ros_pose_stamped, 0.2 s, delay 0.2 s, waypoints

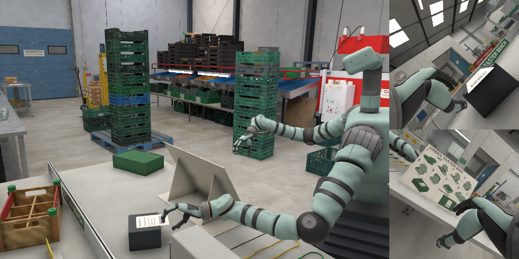R 545 -136 165, -2 32 -95, 56 79 25, 66, tips 13 0 105, 17 79 105, 4 78 105. L 579 505 92, 58 41 -71, -58 -41 -71, 37, tips 13 -14 105, 17 -64 106, 4 -64 105. Base. Camera 63 1291 655, 46 -86 -24, -88 -47 1
right_pose: {position: {x: 0.5447, y: -0.1363, z: 0.1645}, orientation: {x: -0.288, y: -0.944, z: -0.153, w: 0.060}}
right_gripper: {position: 0.0659}
right_thumb: {thumb_x: 0.0128, thumb_y: -0.0002, thumb_z: 0.1047}
right_index: {index_x: 0.0173, index_y: 0.0785, index_z: 0.1050}
right_middle: {middle_x: 0.0037, middle_y: 0.0782, middle_z: 0.1054}
left_pose: {position: {x: 0.5794, y: 0.5046, z: 0.0920}, orientation: {x: -0.819, y: 0.426, z: -0.177, w: 0.340}}
left_gripper: {position: 0.0366}
left_thumb: {thumb_x: 0.0128, thumb_y: -0.0145, thumb_z: 0.1047}
left_index: {index_x: 0.0175, index_y: -0.0637, index_z: 0.1057}
left_middle: {middle_x: 0.0038, middle_y: -0.0638, middle_z: 0.1052}
base: {forward: 0.0000, left: 0.0000, turn_left: 0.000}

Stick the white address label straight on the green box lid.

right_pose: {position: {x: 0.5446, y: -0.1362, z: 0.1639}, orientation: {x: -0.288, y: -0.944, z: -0.152, w: 0.059}}
right_thumb: {thumb_x: 0.0122, thumb_y: 0.0005, thumb_z: 0.1047}
right_index: {index_x: 0.0172, index_y: 0.0783, index_z: 0.1050}
right_middle: {middle_x: 0.0039, middle_y: 0.0774, middle_z: 0.1055}
left_pose: {position: {x: 0.6006, y: 0.4819, z: 0.0820}, orientation: {x: -0.819, y: 0.426, z: -0.177, w: 0.340}}
left_gripper: {position: 0.0365}
left_thumb: {thumb_x: 0.0128, thumb_y: -0.0150, thumb_z: 0.1046}
left_index: {index_x: 0.0174, index_y: -0.0638, index_z: 0.1057}
left_middle: {middle_x: 0.0038, middle_y: -0.0628, middle_z: 0.1051}
base: {forward: -0.0002, left: 0.0005, turn_left: 0.000}
